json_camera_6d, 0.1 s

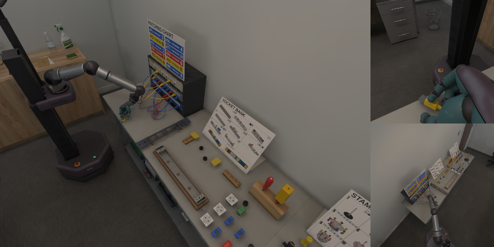R -454 -41 1494, -2 99 14, -99 -4 11, 9, tips 15 29 124, 15 63 125, 7 43 74, -10 41 66, -22 39 60. Base. Camera 1842, 2 -71 -70
{"arm": {"position": [-0.454, -0.041, 1.494], "rotation": [-0.113, 0.133, -0.985, -0.993, -0.038, 0.108], "gripper": 0.009, "thumb": [0.015, 0.029, 0.124], "index": [0.015, 0.063, 0.125], "middle": [0.007, 0.043, 0.074], "ring": [-0.010, 0.041, 0.066], "little": [-0.022, 0.039, 0.060]}, "base": [0.000, 0.000, 0.000]}

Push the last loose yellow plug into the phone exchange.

{"arm": {"position": [-0.462, -0.046, 1.493], "rotation": [-0.172, 0.137, -0.976, -0.983, 0.034, 0.178], "gripper": 0.004, "thumb": [0.015, 0.034, 0.123], "index": [0.016, 0.059, 0.124], "middle": [0.007, 0.043, 0.073], "ring": [-0.009, 0.041, 0.065], "little": [-0.021, 0.039, 0.059]}, "base": [0.000, 0.000, 0.000]}
